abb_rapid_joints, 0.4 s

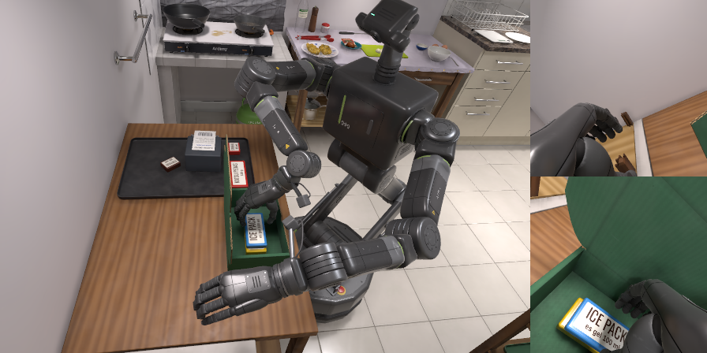R joints 109 1 -109 88 71 -89 120, 515 36 75, 0 0 -100, 85 -52 0, 59, tips 15 10 125, 21 84 125, 4 84 125, -12 84 121, -27 82 109. L joints 76 27 -40 54 71 -49 -12, 760 211 176, 35 -32 -88, -84 32 -45, 55, tips 15 -12 124, 21 -82 125, 4 -82 125, -12 -83 122, -27 -84 109. Torso joints 236. Base. Camera 934 473 801, -52 -53 -68, -77 63 10
T_ROB_R: MoveAbsJ [108.6,0.6,-109.4,87.9,70.9,-89.1,119.8], vmax, fine, tool0;
T_ROB_R: g_MoveTo 59.5;
T_ROB_R: Set_thumb [15.3,9.5,124.5];
T_ROB_R: Set_index [20.7,83.6,125.4];
T_ROB_R: Set_middle [4.3,84.4,125.4];
T_ROB_R: Set_ring [-12.4,83.8,121.4];
T_ROB_R: Set_little [-27.4,81.8,109.4];
T_ROB_L: MoveAbsJ [76.3,27.5,-40.1,54.4,71.4,-48.7,-12.1], vmax, fine, tool0;
T_ROB_L: g_MoveTo 54.9;
T_ROB_L: Set_thumb [15.3,-11.9,124.2];
T_ROB_L: Set_index [20.9,-82.2,125.3];
T_ROB_L: Set_middle [4.1,-81.5,125.1];
T_ROB_L: Set_ring [-12.4,-82.7,121.6];
T_ROB_L: Set_little [-27.3,-84.2,109.3];
Set_torso [235.9];
Set_base [0.0,0.0,0.0];

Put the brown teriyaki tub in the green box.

T_ROB_R: MoveAbsJ [116.8,10.7,-104.9,106.8,76.7,-95.5,125.1], vmax, fine, tool0;
T_ROB_R: g_MoveTo 71.4;
T_ROB_R: Set_thumb [15.2,3.4,124.5];
T_ROB_R: Set_index [20.7,89.7,125.5];
T_ROB_R: Set_middle [4.3,90.1,125.4];
T_ROB_R: Set_ring [-12.4,90.5,121.4];
T_ROB_R: Set_little [-27.5,92.1,108.6];
T_ROB_L: MoveAbsJ [76.5,27.5,-40.1,54.5,71.3,-48.8,-12.0], vmax, fine, tool0;
T_ROB_L: Set_thumb [15.2,-11.0,124.6];
T_ROB_L: Set_index [20.9,-81.7,124.5];
T_ROB_L: Set_middle [4.1,-81.4,125.4];
T_ROB_L: Set_ring [-12.4,-82.5,121.6];
Set_base [-0.1,0.3,0.0];
